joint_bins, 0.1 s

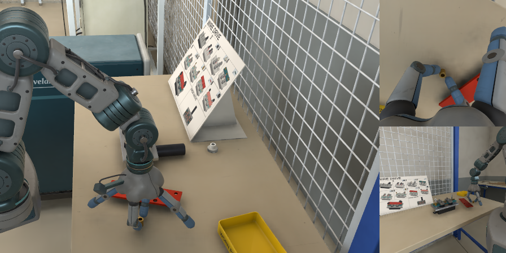R joints 85 -69 11 131 0 38 -61, 353 -246 24, 0 0 -100, 71 71 0, 23, tips 0 -21 157, 124 0 138, 0 21 157, -123 0 139. Torso joints 577. Base. Camera 24 -908 773, 48 69 -54, 84 -54 6

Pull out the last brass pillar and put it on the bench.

128 128 124 127 128 133 128 35 128 128 128 128 128 128 128 128 128 128 128 128 128 128 128 128
